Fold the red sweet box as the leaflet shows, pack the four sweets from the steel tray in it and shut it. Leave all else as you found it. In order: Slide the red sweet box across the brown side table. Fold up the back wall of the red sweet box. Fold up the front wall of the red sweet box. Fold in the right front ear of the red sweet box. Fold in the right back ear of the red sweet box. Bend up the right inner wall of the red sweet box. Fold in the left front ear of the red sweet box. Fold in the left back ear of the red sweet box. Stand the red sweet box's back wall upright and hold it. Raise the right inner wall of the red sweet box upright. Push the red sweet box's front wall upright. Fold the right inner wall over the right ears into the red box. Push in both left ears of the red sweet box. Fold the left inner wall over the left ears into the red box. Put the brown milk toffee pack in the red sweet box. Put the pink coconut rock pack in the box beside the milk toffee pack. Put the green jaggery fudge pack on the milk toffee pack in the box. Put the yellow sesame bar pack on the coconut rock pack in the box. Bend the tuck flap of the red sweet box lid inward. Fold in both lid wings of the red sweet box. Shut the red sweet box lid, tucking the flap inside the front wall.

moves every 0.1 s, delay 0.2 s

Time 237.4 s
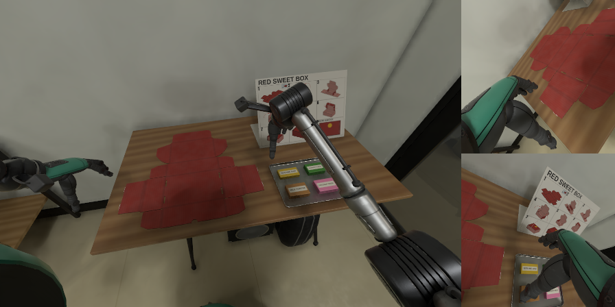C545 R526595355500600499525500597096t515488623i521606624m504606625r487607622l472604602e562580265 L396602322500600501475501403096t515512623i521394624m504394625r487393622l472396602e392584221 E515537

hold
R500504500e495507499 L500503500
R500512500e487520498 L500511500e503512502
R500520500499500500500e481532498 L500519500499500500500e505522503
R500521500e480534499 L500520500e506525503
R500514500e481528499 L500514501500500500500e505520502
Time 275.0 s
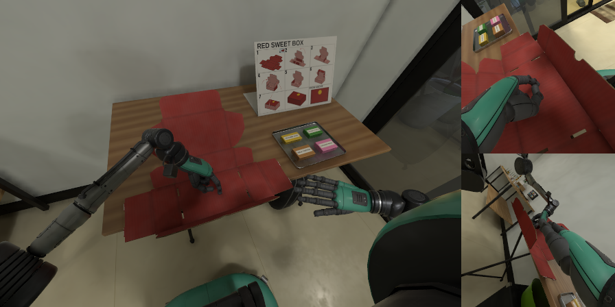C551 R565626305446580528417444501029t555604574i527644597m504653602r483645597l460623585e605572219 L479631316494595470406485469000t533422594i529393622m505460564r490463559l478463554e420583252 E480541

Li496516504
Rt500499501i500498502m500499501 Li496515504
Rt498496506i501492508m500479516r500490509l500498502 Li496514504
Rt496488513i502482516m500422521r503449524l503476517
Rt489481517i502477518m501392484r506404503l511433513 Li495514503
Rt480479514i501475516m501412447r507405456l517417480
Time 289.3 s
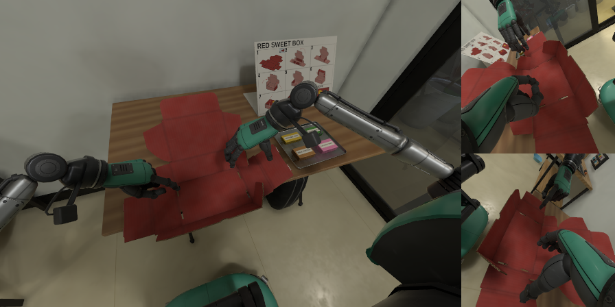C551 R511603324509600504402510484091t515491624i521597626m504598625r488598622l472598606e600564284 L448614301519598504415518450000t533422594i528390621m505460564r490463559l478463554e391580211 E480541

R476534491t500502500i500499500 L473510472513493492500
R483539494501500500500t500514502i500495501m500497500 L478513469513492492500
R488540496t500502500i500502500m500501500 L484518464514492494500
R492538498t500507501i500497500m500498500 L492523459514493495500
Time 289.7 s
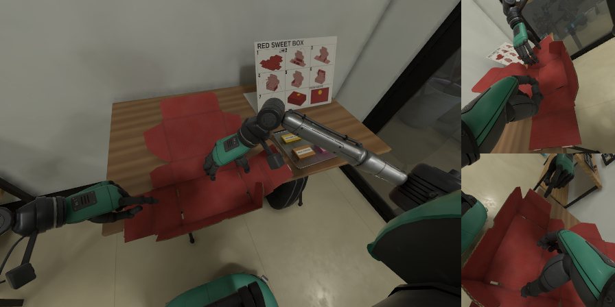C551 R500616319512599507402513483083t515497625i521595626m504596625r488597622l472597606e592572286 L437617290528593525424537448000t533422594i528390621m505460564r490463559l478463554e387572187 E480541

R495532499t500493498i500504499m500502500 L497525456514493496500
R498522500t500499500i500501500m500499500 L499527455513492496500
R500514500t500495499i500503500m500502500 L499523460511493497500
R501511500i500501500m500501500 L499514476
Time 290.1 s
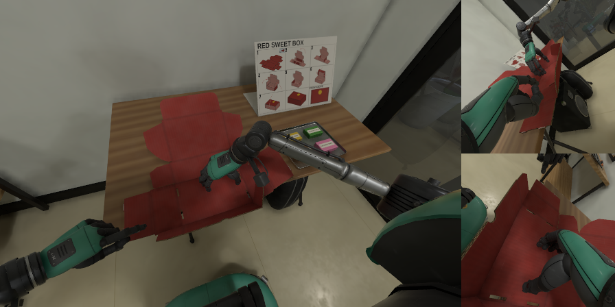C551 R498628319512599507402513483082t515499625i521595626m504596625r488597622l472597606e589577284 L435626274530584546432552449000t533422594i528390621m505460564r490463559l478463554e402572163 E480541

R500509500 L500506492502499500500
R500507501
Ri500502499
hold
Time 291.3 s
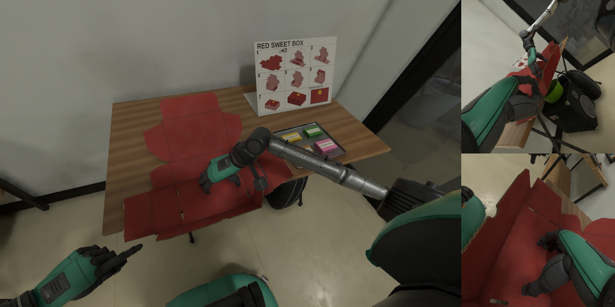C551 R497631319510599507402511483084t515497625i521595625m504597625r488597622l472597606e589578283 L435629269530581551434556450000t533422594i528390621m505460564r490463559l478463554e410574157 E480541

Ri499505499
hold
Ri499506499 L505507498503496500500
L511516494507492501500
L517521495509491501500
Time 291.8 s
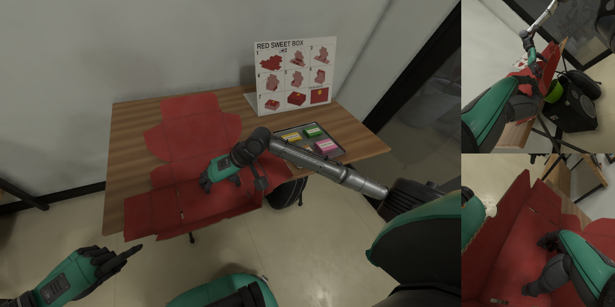C551 R497631319509599507402511483085t515497625i521595626m504597625r488597622l472597606e589578283 L435630269529580552434556450000t533422594i528390621m505460564r490463559l478463554e412574157 E480541

Ri499507498 L520518499509493501500
R500506500 L522513507507497500500
L524508514506501499500e513515510
L514498524504505499500
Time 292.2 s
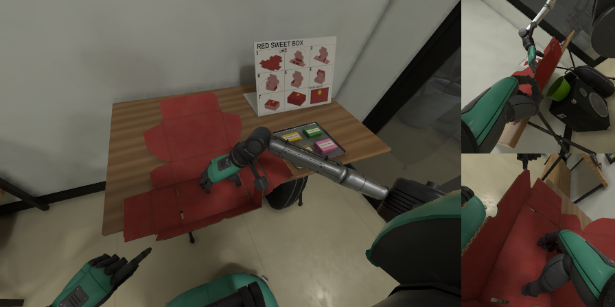C551 R497631319509599507402511483085t515497625i521596626m504597625r488597622l472597606e589578284 L442637268522574564439562450000t533422594i528390621m505460564r490463559l478463554e429580154 E480541

L500489531502506500500
Ri500501500 L493485536497504501500
Rm499502501 L495487536492500501500
Ri500499500 L506483527488498501500
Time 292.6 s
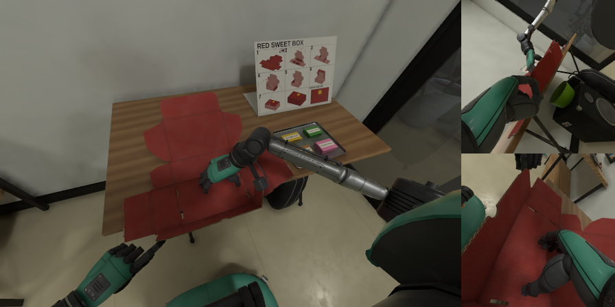C551 R497631319510599508402511483087t515497625i520601624m505596625r488597622l472597606e589578283 L446635278527571566436564457000t533422594i529390622m505460564r490463559l478463554e422585162 E480541

Ri500498500 L520477515486497502500
Rm499503501 L531478509488500502500
Ri501497501 L535486508490505502500
Ri501497501m499504501 L536496504491507503500i501497498
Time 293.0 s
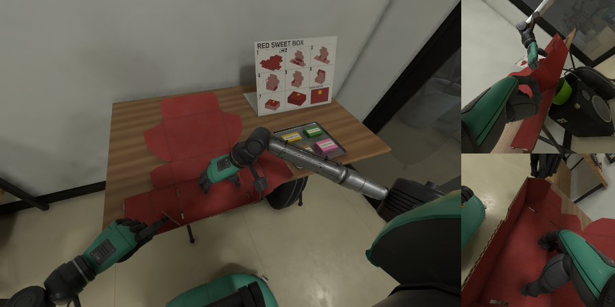C551 R497631319510599508402511483086t515497625i520600624m504595625r488597622l472597606e589578283 L451628287523581554436554446000t533422594i528392622m505460564r490463559l478463554e404581172 E480541

Ri501496501 L535500499492506503500i501496498
Rm499505501 L511498499496502500500
Ri501495501 L478493502500498497500i501498499
Rm498505501 L455490499499496496500i501499500
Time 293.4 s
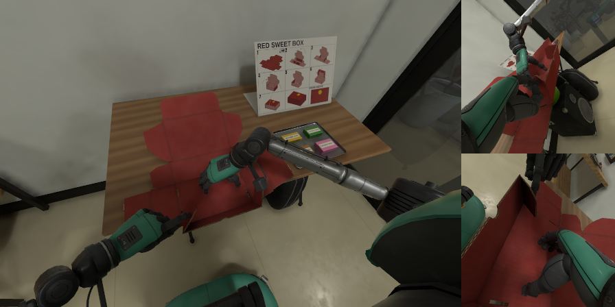C551 R497631319510599508402511483086t515497625i521599625m504595625r488597622l472597606e589578283 L464626287524588542430545445000t533422594i528390621m505460564r490463559l478463554e404585178 E480541

Ri501495501 L450491492495496496500i501500500
Rm498506501 L451495497490496496500i500501501
L453500510486497495500
L459503522484497495500
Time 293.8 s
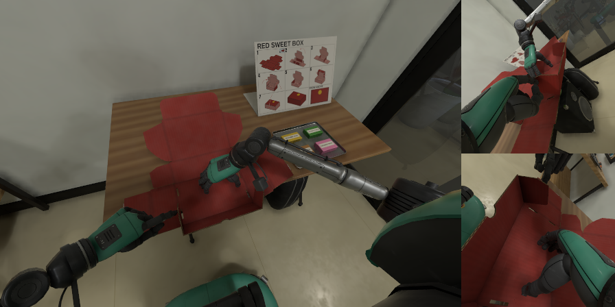C551 R497631319509599508402511483085t515497625i521597625m504596625r488597622l472597606e589578283 L448623285526588540435547440000t533422594i529388620m505460564r490463559l478463554e393573176 E480541

Rm500504500 L465504526483497496500i500501500
Rm500502500 L471504528482497497500
Ri499498500 L475504529482497497500
Rm500500501 L477504530482497497500
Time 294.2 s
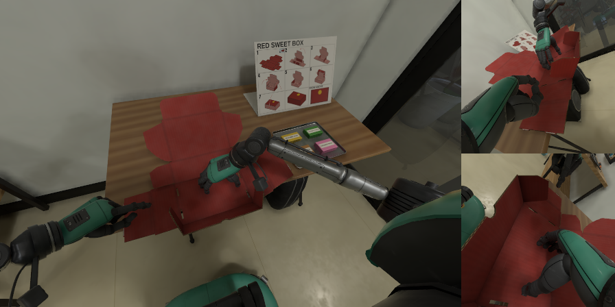C551 R497631319509599508402510483086t515497625i522596626m503600625r488597622l472597606e589578283 L432624293531593521440536428000t533422594i529390621m505460564r490463559l478463554e389575188 E480541

Ri499499501m501499501 L477504530482496497500
Ri499499501m501498501 L482507533482496497500
L489513536482495497500
Rm501497500 L497516538483496497500
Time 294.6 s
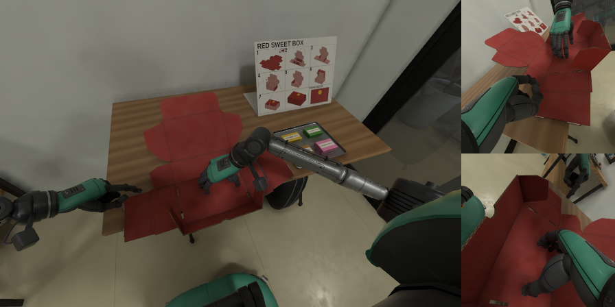C551 R497631319509599508402510483086t515497625i522595626m503600625r488597622l472597606e589578283 L423625304535594499446519418000t533422594i529390621m505460564r490463559l478463554e389579206 E480541

Rm502496500 L502516536484496498500
Ri498500500 L514511528486499498500
Ri498501499m501497500 L525505518488502498500
L526494501492505497500
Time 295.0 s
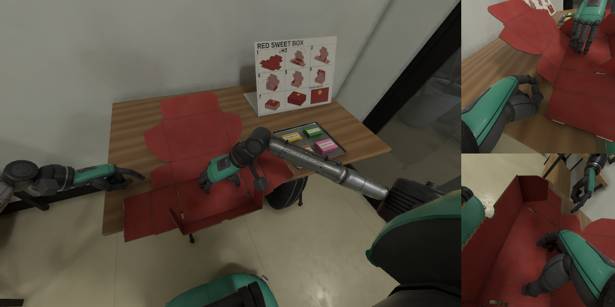C551 R497631319509599507402510483085t515497625i521595626m504598626r488597622l472597606e589578283 L422631317540589479451501413000t533422594i529390621m505460564r490463559l478463554e395581227 E480541

Rm500498500 L519485485497505496500
L516484474504502497500
L520489471511499498500
Ri499501500 L525489483514498499500
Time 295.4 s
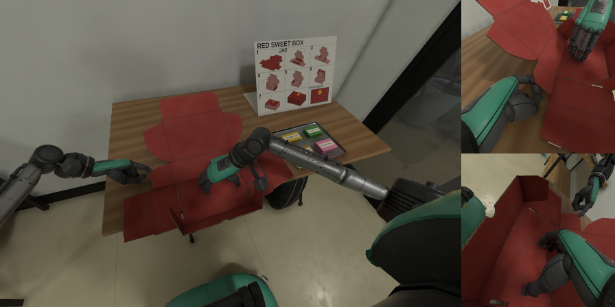C551 R497631319509599507402510483085t515497625i521596625m505597625r488597622l472597606e589578283 L431628315543585468446496416000t533422594i529390621m505460564r490463559l478463554e396582226 E480541

L528485499514499499500
L529490515514502499500i501500500
Ri499502500m500499500 L529500523516505499500
L528509529517507498500
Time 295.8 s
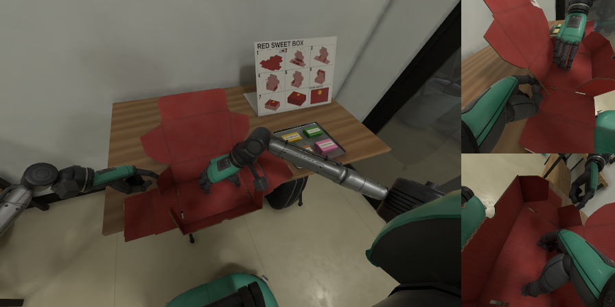C551 R497631319509599507402511483084t515497625i521596625m504597625r488597622l472597606e589578284 L441623312544589485447512416000t533422594i528392622m505460564r490463559l478463554e396584217 E480541

L525513530516507498500
L507504511507504499500i501497500
Rm500501500 L483489486498501501500
L463481472494499503500i501498500
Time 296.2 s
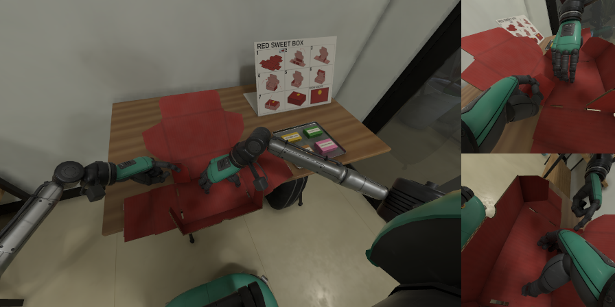C551 R497631319509599507402511483084t515497625i521596625m504596625r488597622l472597606e589578283 L452626323545589501440531426000t533422594i529392622m505460564r490463559l478463554e403589223 E480541

R501505500 L455484471496498505500e471480472
Rm499501500 L457494468500497505500i500500499
L464503462504496504500
L479506470502495498500i499501500
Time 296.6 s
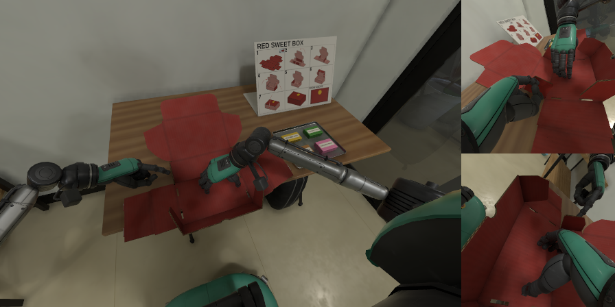C551 R497631319510599507402511483085t515497625i521596625m504596625r488597622l472597606e589578283 L438620312540591497441524423000t533422594i530389622m505460564r490463559l478463554e392582212 E480541

L493503487496493491500
Ri500502500 L502502503492492486500
Rm501500500 L506502507491493484500
L506501508491493484500
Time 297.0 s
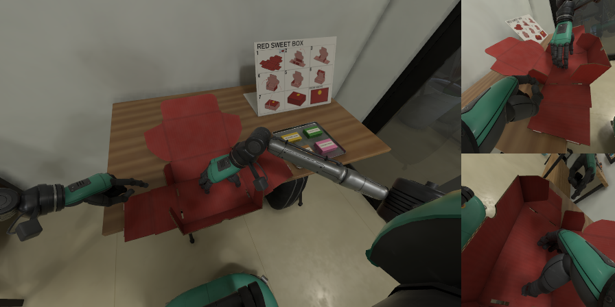C551 R497631319510599507402511483085t515497625i520597625m503597625r488597622l472597606e589578284 L431621303546589501449527419000t533422594i529390621m505460564r490463559l478463554e391581202 E480541

L506500507491492484500
Ri499502499 L506501506491492484500
L506502506492492484500
L506502507492492484500
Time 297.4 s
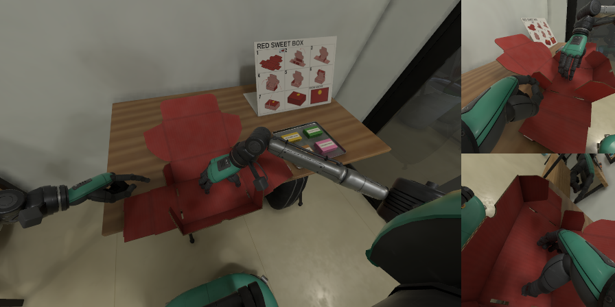C551 R497631319510599507402511483085t515497625i521597626m504597625r488597622l472597606e589578283 L434621305565576496464526411000t533422594i529390622m505460564r490463559l478463554e395585204 E480541

L506502507492492484500
L507501506491493484500
L507501506491493484500
Rm499500501 L507502506491492484500
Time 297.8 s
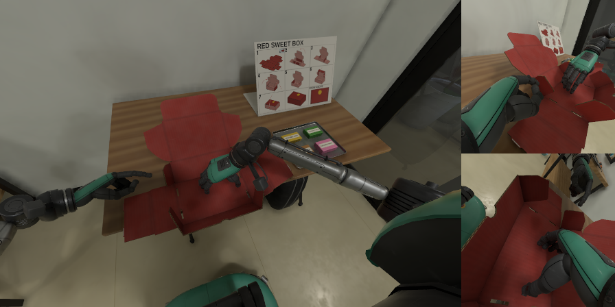C551 R497631319510599507402511483085t515497625i521597625m504597625r488597622l472597606e589578283 L437621308581559497480522405000t533422594i529390622m505460564r490463559l478463554e399588205 E480541

L507502506492492484500
L504502504494495489500
hold
Ri500501500 L500500501500499499500
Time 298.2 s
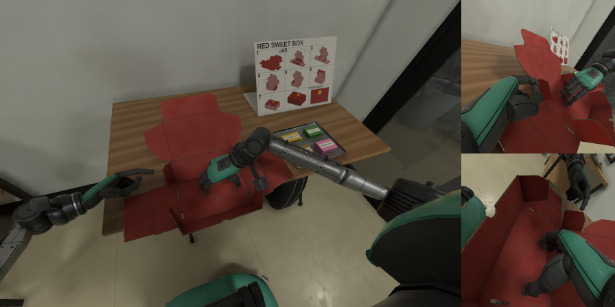C551 R497631319510599507402511483085t515497625i521597625m504597625r488597622l472597606e589578283 L441621310592539499493514401000t533422594i529390622m505460564r490463559l478463554e403592205 E480541

hold
Rm499501500 L500500500500500500500
Lt500501501i500499499
Lt500513515i498495497m500500510r500501503
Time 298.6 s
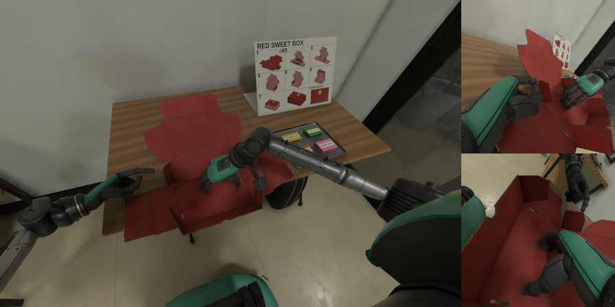C551 R497631319510599507402511483085t515497625i520597625m504596625r488597622l472597606e589578283 L441621310593537500495513401000t533422594i529390622m505460564r490463559l478463554e403592205 E480541

Lt497549532i496488493m499485536r499498524l501503509
Rm500501501 Lt492590524i493487492m499449551r497469552l498490539
Ri501500501 Lt485595503i494486489m498420535r494423549l494449550
Lt486567487i496490491m499427512r498408521l488414523
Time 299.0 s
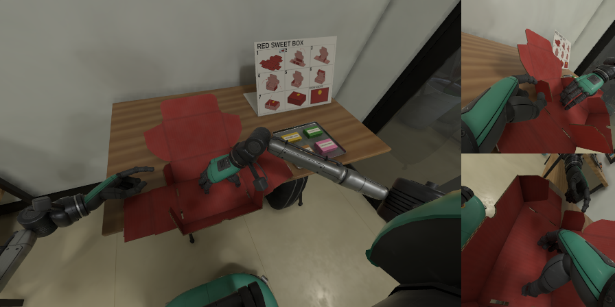C551 R497631319510599507402511483085t515497625i521597625m504597625r488597622l472597606e589578283 L441621310593538500495513401034t531463624i525380616m505448599r490462583l479466566e403592205 E480541

L500500501t490536482r500432495l491423496
Lt497515489m500481494l498459481
Ri500500499 Lm500491496r501492495l502489490
Lt500503497l501494493
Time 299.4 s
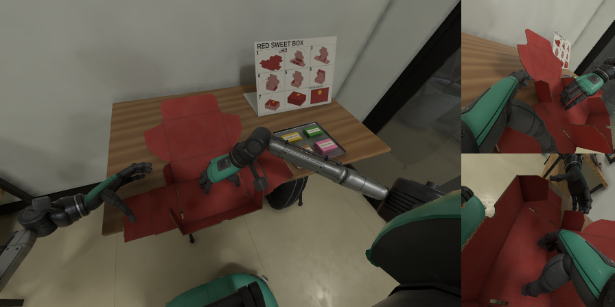C551 R497631319509599507402511483085t515497625i521597626m504597626r488597622l472597606e589578283 L441621310593538500495513401096t517534609i521370607m504375611r487371606l468381590e403592205 E480541

Rm499502500
L499500501499500499500t498497501i500503503m500502503r500503502l500499499
L495499506493501497500t498496503i500502502m500501501
L489498511486502494500t499498502m500502502r500502502
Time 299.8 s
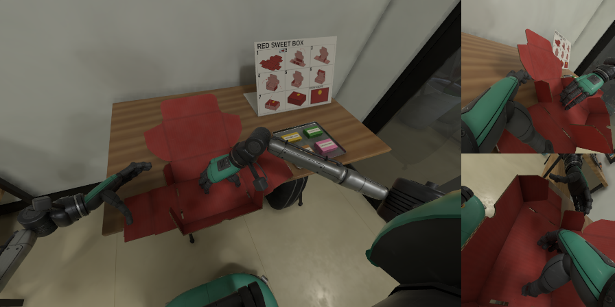C551 R497631319510599508402511483085t515497625i521597625m504596625r488597622l472597606e589578283 L441621310593537500495513401096t516536607i521371607m504370609r488369605l469375584e403592205 E480541

Ri501499500 L485497515483502493500t500495503i500503502m500502501r500501501
L485497516482503493500t500490506i500506503m500504502
L486497516482503493500t500499500i500501501m500501500
Ri501499501 L488497517482503493500t500503498e494489532
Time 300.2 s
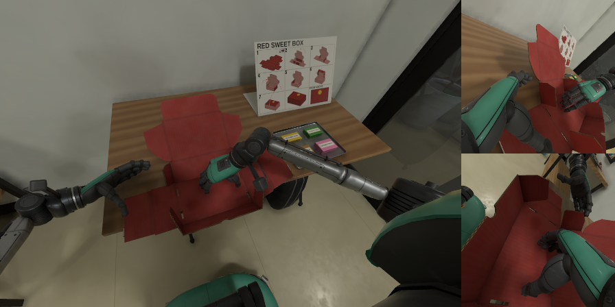C551 R497631319510599508402511483085t515497625i521597625m504596625r488597622l472597606e589578283 L436619315596527490492492401096t515530611i521375610m504373611r488372607l470377586e401589215 E480541

L500497519482503493500t500506496
L514496521483503493500m500499500
L527496521485502494500
Rm499502500 L533496519488501495500
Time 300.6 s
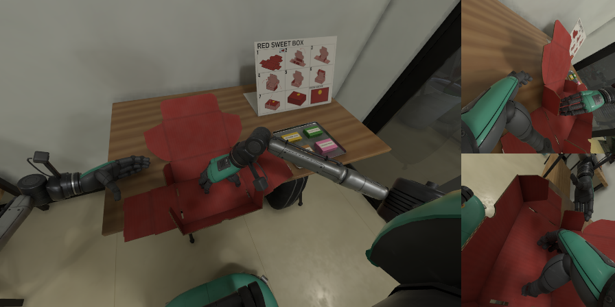C551 R497631319510599507402511483085t515497625i521597625m504597625r488597622l472597606e589578283 L436617322597513481486469406096t515533609i521374610m504373610r488372607l470377586e400585228 E480541

Ri500498500 L536497515492500497500
L536498510496499498500
L529501495503497500500
L521503481508496500500
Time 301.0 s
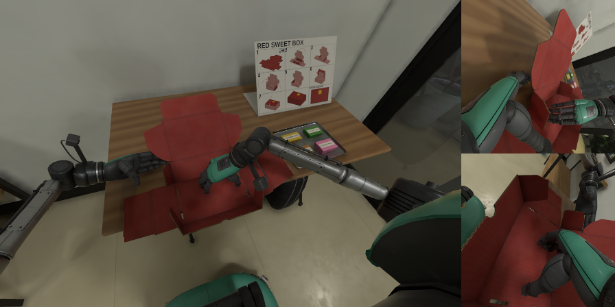C551 R497631319509599507402511483086t515497625i521597625m504597625r488597622l472597606e589578283 L450615328598506479483458411096t515533609i521374610m504372611r488372607l470377586e405586234 E480541

L515505472511495500500e497511460
L514504473512496500500e499510462
Ri500498501 L511504477513496499500e505510467
Rm500501501 L508504482515495498500
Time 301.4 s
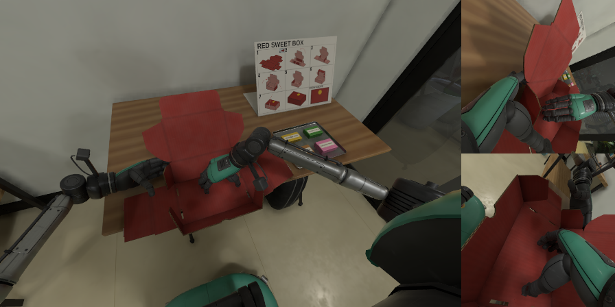C551 R497631319510599507402511483085t515497625i521597625m503597625r488597622l472597606e589578283 L457617319599509486489471405096t515533609i521373610m504372611r488372607l470377586e405591220 E480541

L505504485516495497500
L503506486514495497500
L502511488509497498500
Ri500498500 L501515491
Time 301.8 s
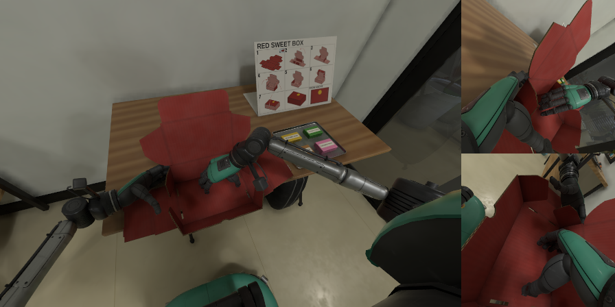C551 R497631319509599507402511483085t515497625i521597626m504597626r488597622l472597606e589578283 L460619313599508494495491401096t515533609i521373609m504372611r488372607l470377586e411596210 E480541

Rm501501500 L501515495
L501513498
L500513498
Li500503501
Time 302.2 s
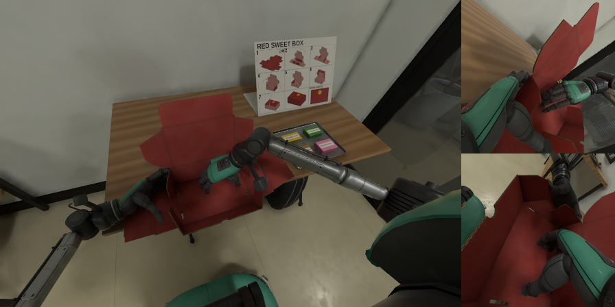C551 R497631320510599508402511483086t515497625i521597625m504597625r488597622l472597606e589578284 L460623311599509496496497400096t515533609i521372609m504372611r488372607l470377586e413597208 E480541

Li499503502
Ri500497501
Li499503502
R501494500t500494499i500501501m501507500r500507500l500506497 Li499504502l499500500
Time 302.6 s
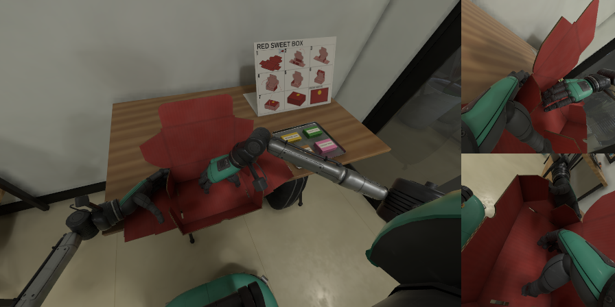C551 R497631320509599508402511483086t515497625i521597625m504598625r488597622l472597606e588578284 L460623311599512496496498400096t515533609i521372609m504372611r488372607l471377586e413597208 E480541

R501473500t500489497i500511498m501515498r500511499l500509495 L499509499
R505459503496500499500t500484494i500518494m500518495r500517495l500513492 L499508499497500496500i499504502
R514461506488501501500t500484493i500518491m500514493r500514494l500514490 Ll498499499
R522471507482502503500t501482490i500516490m499514490r500513492l499515488 Li500503502
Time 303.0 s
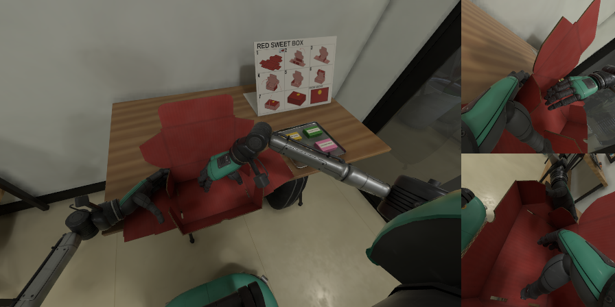C551 R498622319511599506402512483096t515487622i521607624m505611624r488608621l472605602e590575285 L460623311599512496496498400096t515533609i521373609m504372611r488372607l471378587e413597208 E480541

R524475508480502505500t498488493i500514491m500510492r500508494
R524476507479502505500i500510492r500508494l499507494 Li500503503
R524475507479502505500t500497497i500504495r500506496 L499508499
R524476507480502504500r500504497
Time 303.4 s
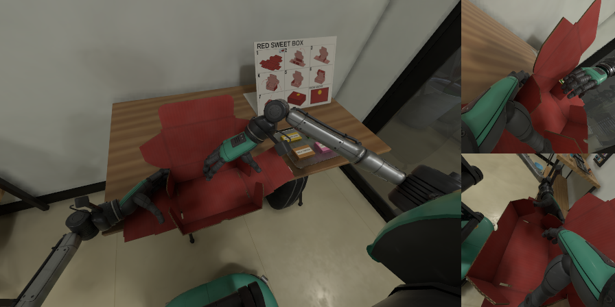C551 R507611321505598480401501484096t514470613i521623614m504624614r488621612l471619590e593571286 L460623311599512496496498400096t515533609i521373609m504372611r488372607l470377585e413597208 E480541

R524477506480502504500
R526482508482502505500
R531490513485502508500
R538501520489502512500 Li499503501
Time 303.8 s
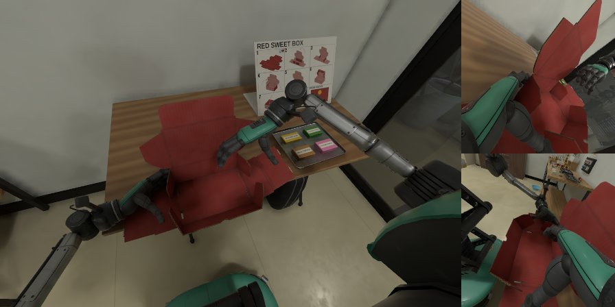C551 R517601322497589455401491488096t515468611i521624612m504625613r488625609l471619590e595568287 L460623311599512496496498400096t515533609i521373610m504372611r488372607l470377586e413597208 E480541

R544511525493502515500 Ll498501501
R546516528496502516500
R546518529497502516500 Li500502501
R541517523497505515500
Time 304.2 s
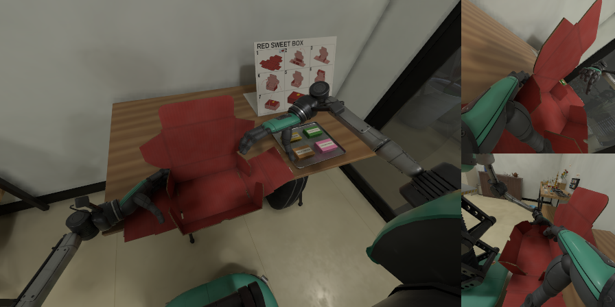C551 R533603331478581445405470493096t515468611i521624611m504625613r488625609l471619590e595569285 L460623311599512496496498400096t515533609i521374610m504372611r488372607l471378587e413597208 E480541

R533515512495509513500 Ll497499499
R526512501493512510500
R520510495492514508500e514502482
R517509492491516507500 Ll497499499
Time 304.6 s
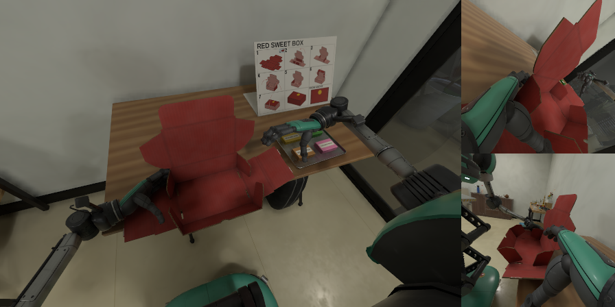C551 R547608336457571444413452507096t515468611i521624611m504625613r488625609l471619590e594572285 L460623311599512496496498400096t515533609i521373610m504372611r488372607l471378587e413597208 E480541

R516508491490516507500
R515507491490516507500
R514506492491516508500
R513506492491516508500
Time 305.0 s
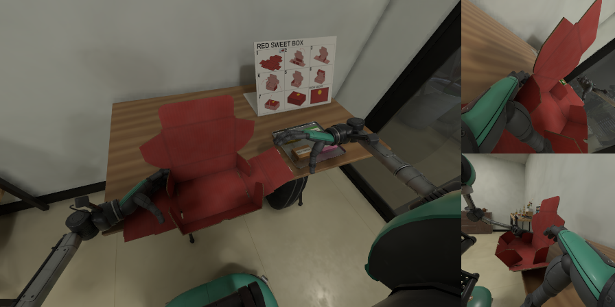C551 R553611333437558448423446532096t515468611i521624611m504625613r488625609l471619590e600572275 L460623311599512496496498400096t515533609i521373610m504372611r488372607l471377586e413597208 E480541

R512506492491516508500e505511470
R511505492491516507500e501516466
R510505491491517506500e499517463 Li500502502l497499499
R507506491491517503500e499514460
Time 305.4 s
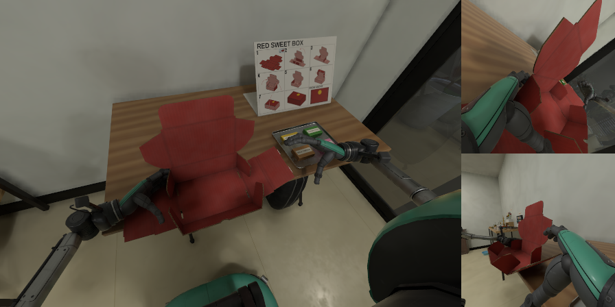C551 R558612330421545458439443555096t515468611i521624611m504625613r488625609l471619590e603576263 L460623311599512496496498400096t515533609i521373610m504372611r488372607l471377586e413597208 E480541

R505506489491518500500e497513455
R503506488492518497500e497510452 Ll497500500
R502506488492518496500 Li500502501
R501507490492518496500
